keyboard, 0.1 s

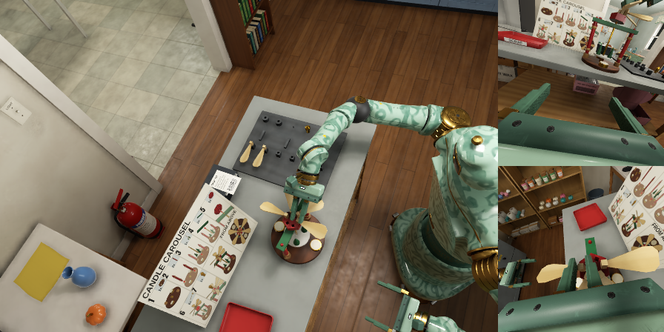R -59 1021 339, -32 62 -72, -90 5 43, 17. L 165 1247 111, -87 17 46, 46 -4 89, 110. Base. Camera 1263, -18 87 46, 98 20 0

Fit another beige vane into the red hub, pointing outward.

R> r3 w1
